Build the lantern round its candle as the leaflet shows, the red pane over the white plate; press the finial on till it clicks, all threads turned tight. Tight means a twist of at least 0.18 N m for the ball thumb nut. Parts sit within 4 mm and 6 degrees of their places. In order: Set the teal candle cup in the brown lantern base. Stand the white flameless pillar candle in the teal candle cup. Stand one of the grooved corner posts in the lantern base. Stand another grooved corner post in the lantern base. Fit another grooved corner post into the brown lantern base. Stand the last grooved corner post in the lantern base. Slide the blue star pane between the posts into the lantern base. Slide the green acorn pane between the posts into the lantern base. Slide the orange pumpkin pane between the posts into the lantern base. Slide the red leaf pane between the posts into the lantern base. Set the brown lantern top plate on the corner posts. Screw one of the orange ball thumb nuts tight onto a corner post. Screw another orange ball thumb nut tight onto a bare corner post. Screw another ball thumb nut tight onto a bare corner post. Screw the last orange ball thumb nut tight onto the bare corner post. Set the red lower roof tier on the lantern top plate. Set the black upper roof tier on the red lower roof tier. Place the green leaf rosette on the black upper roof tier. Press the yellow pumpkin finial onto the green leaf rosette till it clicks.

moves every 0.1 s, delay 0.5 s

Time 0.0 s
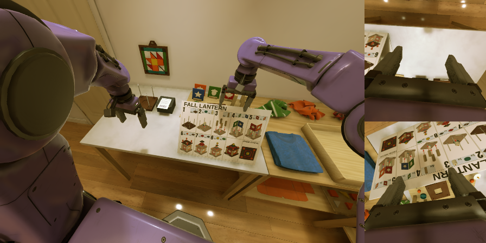C547 R556589356500600500405500530094e568527273 L447599341500600500405500530094e467507268

hold
R500497500 L500497500
R500490500e500491500 L500491500e500491500
R500481500e500482500 L500481500e500482500
R500472500e500474500 L500472500e500474499
R500469499e500472500 L500469499e500472498
R500469499e500472500 L500469499e499472498
R500471500e500473500 L500471500e499473499
R500474500e500474500 L500474500e500474500
R500480500e500475501 L500480500e501475503
Re500483501 L500489500e501483503
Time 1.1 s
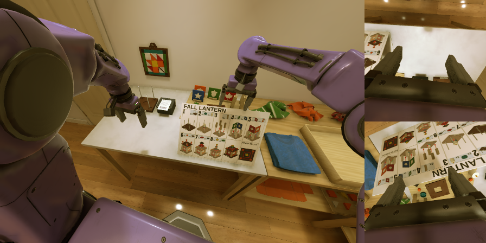C547 R556588356500600500405500530094e568527273 L447598341500600500405500530094e467507267

hold
hold
hold
hold
hold
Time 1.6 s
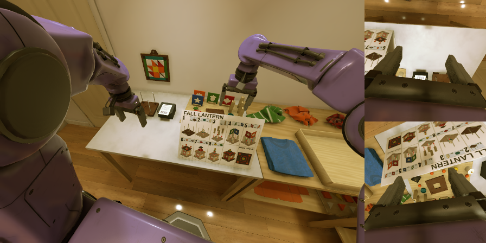C547 R556587356500600500405500530094e568526273 L447597341500600500405500530094e467506267

B500500501
B503500510
B509500525
R498500502 L499500501 B515501542
B519501556
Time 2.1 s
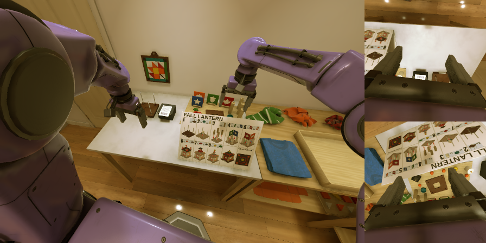C547 R556589356500600500405500530094e568527273 L447599341500600500405500530094e467507268

B522501565
L497501500 B524502569
B524502570
R499499499 B523501565
L500499499 B519501555
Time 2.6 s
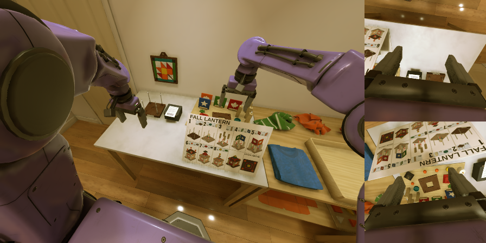C547 R555589357500600500405500530094e568527272 L447598341500600500405500530094e468507268

B515501543
R501500498 L501499499 B510500528
R502499497 L502499498 B505500512
R503499497 L503499499 B508500508
B518500516
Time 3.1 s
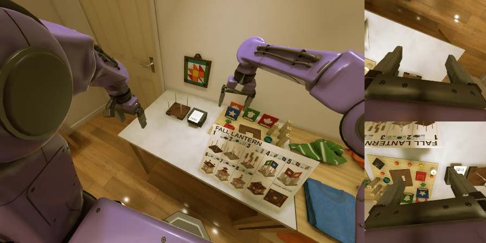C547 R555589356500600500405500530094e568527271 L447599340500600500405500530094e468507267

L501500502 B532501528
L499503506 B544502538
R498504508 B554502546
B560503551
L499500500 B564503556
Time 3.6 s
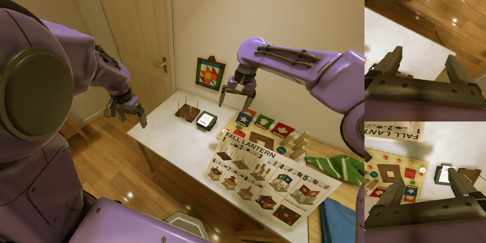C547 R556589357500600500405500530094e568527274 L447598341500600500405500530094e467507268

B565504557
B563503555
B559503551
B552502545
B543502538
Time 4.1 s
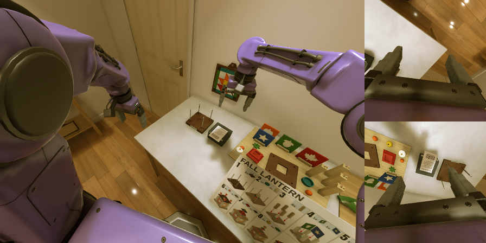C547 R555589356500600500405500530094e567527268 L447599340500600500405500530094e467507265

B532501527
L500498496 B519501515
R501497495
hold
hold
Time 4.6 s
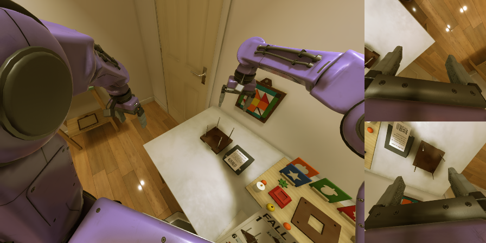C547 R555590356500600500405500530094e567527269 L447599340500600500405500530094e467507264

hold
L500501502
hold
hold
hold
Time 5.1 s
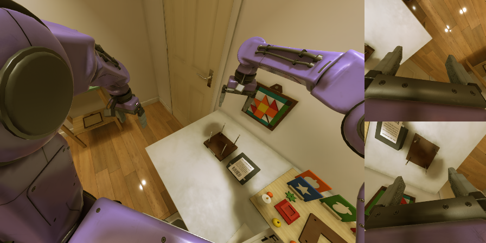C547 R556589356500600500405500530094e567527274 L447598341500600500405500530094e467507268

R514506482500511500468
R527513466500522500500
R540520451500532500500
R546521444500536500500
R548522441500538500500
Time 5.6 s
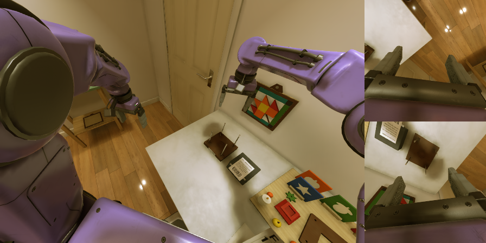C547 R556589356500600500405500530094e568527273 L447599341500600500405500530094e467507267

R548523440500539500500
R547523441499539500500
R547524441499539500500
R548523441499539500500
R548523441499539500500e504490471
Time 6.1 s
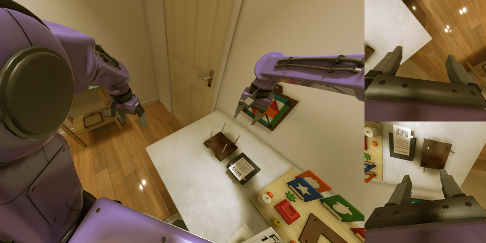C547 R567595343500600500418500558062e572517262 L447599341500600500405500530094e467507268

R548523441500539500500
R548523441500539500500
R548523441499539499500
R548523441499539499500
R548523441499538499500
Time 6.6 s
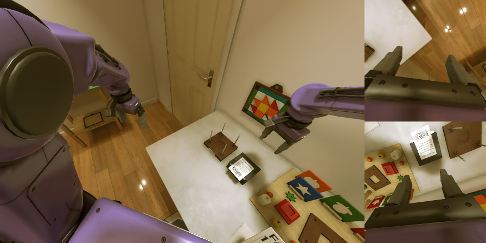C547 R589606315500600500469500595062e575508245 L447599341500600500405500530094e467507268

R549523441499538499500
R549523441499538499500
R549524441499539499500
R548524441499539500500e518508510
R549523441499539499500e521511514
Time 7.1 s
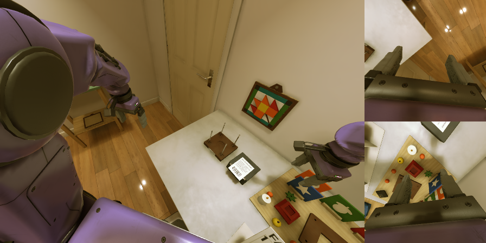C547 R610616290500600501526499596062e577505236 L447598341500600500405500530094e467507268

R550522441499538499500e526513511
R550522441499539499500
R550523441499539499500
R550523441499539499500
R549523441499538499500
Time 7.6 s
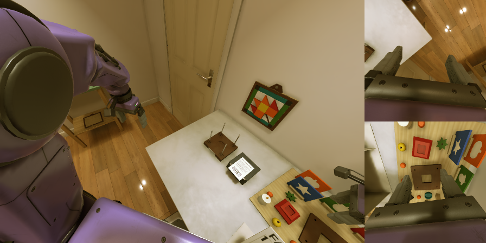C547 R630626265499600501575500566062e583507235 L447598341500600500405500530094e467507268

R547522444499536499500
R539518453499530499500
R531513464499523498500
R522509475499515499500
R515506483499510499500
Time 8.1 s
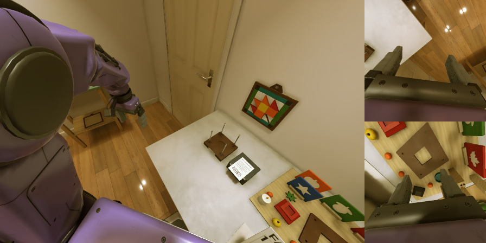C547 R650636240499600501599501514062e597514236 L447598341500600500405500530094e467507268

R509503491500506499500
R504501496
hold
hold
hold
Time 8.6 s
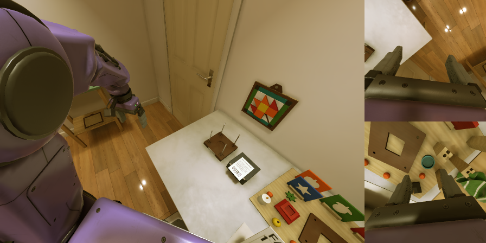C547 R664643223499600500597501476062e610524233 L447598341500600500405500530094e467507268

R498510500499502500500
R497522500499505500500
R496534500
R498540500
R499544500
R500544499
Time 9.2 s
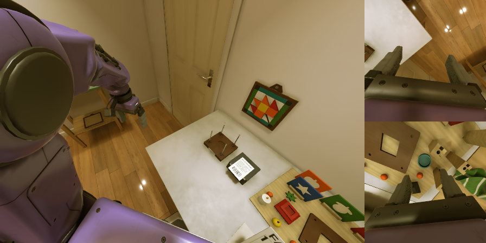C547 R666644221500600500596500473062e612525232 L447598341500600500405500530094e467507268

R500542499
R500539500
R499532500
R500523500
R500513500
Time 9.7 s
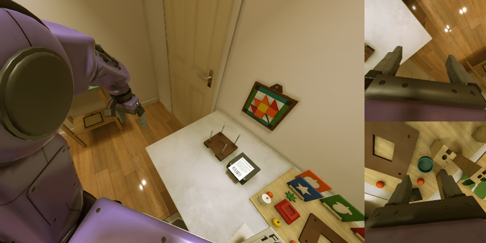C547 R665657221500600499595500468062e618533232 L447598341500600500405500530094e467507268

R500505500
hold
hold
R500499500501500500476
hold
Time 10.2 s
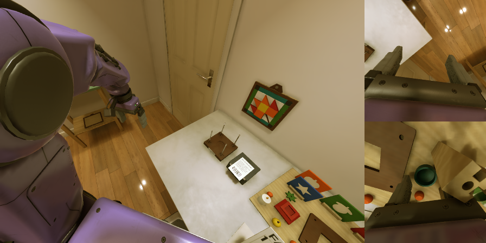C547 R665673221500600499595500468062e625544230 L447598341500600500405500530094e467507268

hold
hold
R499498500
R499487500e495489499
R500472500e489478501
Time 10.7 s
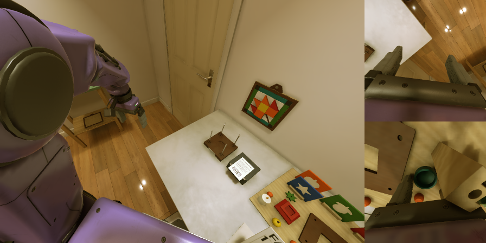C547 R665674221500600500595500468047e626545230 L447598341500600500405500530094e467507268

R500452500e480464504
R499437501e472456508
R496429505499498500500e464452510
R490430512499494500500e459454512
R478448529499486501500
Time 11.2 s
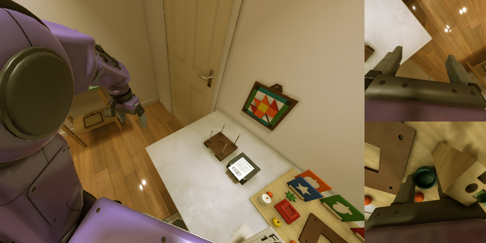C547 R665672221500600500595500468046e625544229 L447598341500600500405500530094e467507268

R466468545500477501500
R457485557500471501500
R454493562500468501500
R453496564500468501500
R452496564500468501500
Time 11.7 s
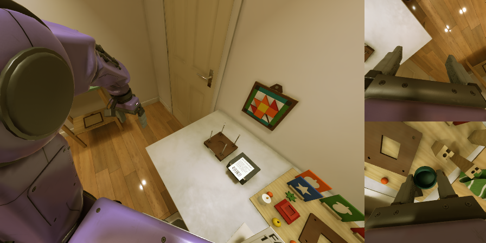C547 R663646223501600500596499472046e613526232 L447598341500600500405500530094e467507268

R452496564500467501500
R452496564500467501500
R452497564501467501500
R452497564501468501500
R452496564501468501500
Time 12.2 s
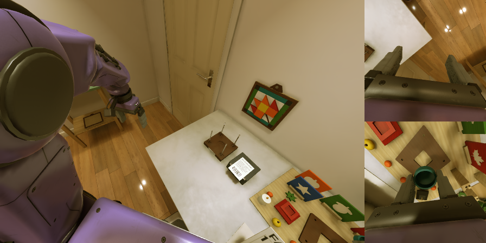C547 R647639245501600500600499510046e598516240 L447598341500600500405500530094e467507268

R451496564500467501500e479501517
R451496564500467501500
R451496564500467501500
R452496564501468501500
R452497564501468501500
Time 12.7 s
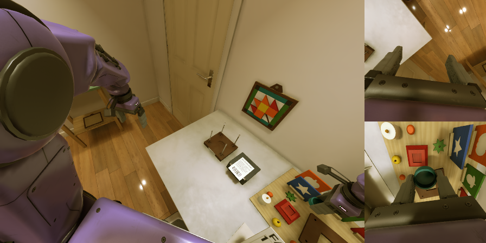C547 R626637274501600500581500558046e585513249 L447598341500600500405500530094e467507268

R452497565501467501500
R451497565501467501500
R451496565501467501500
R451496564501468501500
R452496564500468501500
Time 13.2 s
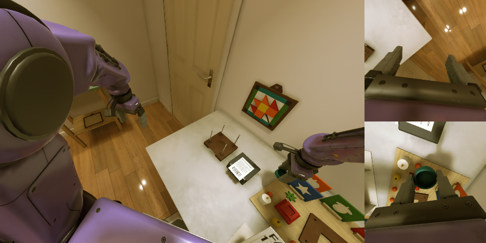C547 R606635301501600499546500589046e576515258 L447598341500600500405500530094e467507268

R452497564500468500500
R452498565501468500500
R453500563501468501500
R458506556501472501500
R465515545501477501500
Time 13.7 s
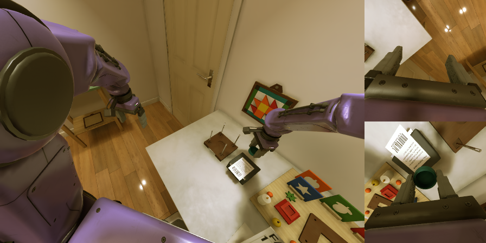C547 R586634329500600500499500600046e570521268 L447598341500600500405500530094e467507268

R478532529501485500500
R489546514
R497550504
R500544501
R500529500
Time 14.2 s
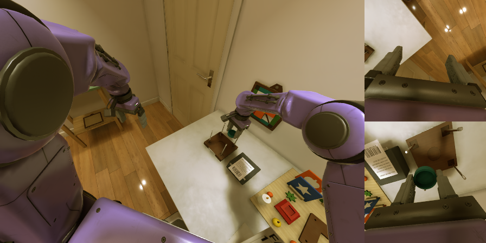C547 R567634354500600499455501590046e565536280 L447598341500600500405500530094e467507268

hold
hold
hold
hold
hold
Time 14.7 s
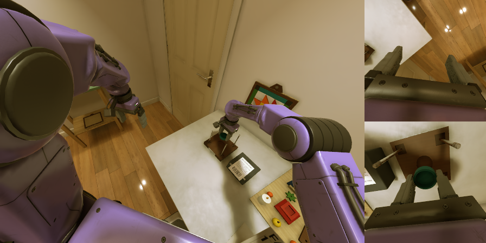C547 R562651360500600500447500585046e563552288 L447598341500600500405500530094e467507268

hold
R502509499500498500500
R503520498501496499500
R502532498501496499500
R501538499
R500535500
R500528500
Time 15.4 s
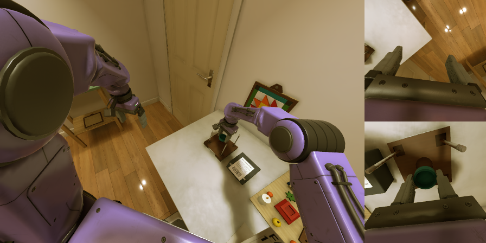C547 R562654360500600500447500585046e563554289 L447598341500600500405500530094e467507268

R500519500
R500513499
hold
R500503500
hold
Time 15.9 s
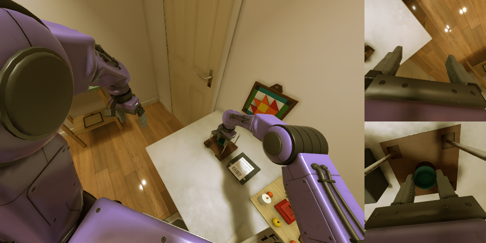C547 R563666359501600501444500583046e563562290 L447598341500600500405500530094e467507268

hold
hold
R500501500500500500516
hold
hold
hold
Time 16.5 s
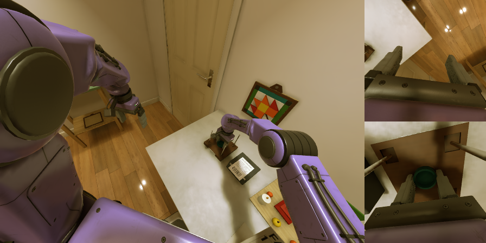C547 R563671359501600501444500583046e563567291 L447598341500600500405500530094e467507268

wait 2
R500485500
R502468497
R507452485500499500500
R513445470e512434481
R517441459499499501500e515428472
R520441453499499501500
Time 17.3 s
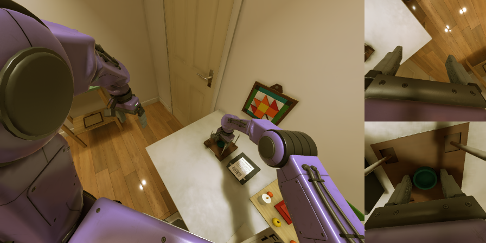C547 R563671359501600501444500583062e563567291 L447598341500600500405500530094e467507268

R522448447499498501500
R525459441498498501500
R527479435498498501500
R530497432
R531511430499498500500
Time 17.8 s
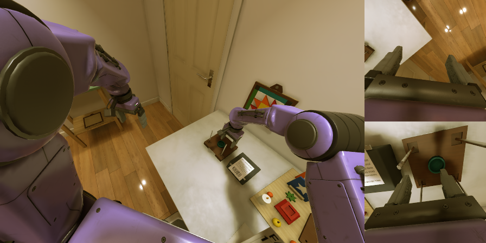C547 R567651350501600501443499582062e566546285 L447599341500600500405500530094e467507268

R531518430499498500500
R530521429499497500500
R529521430499496500500
R529520432
R527519436
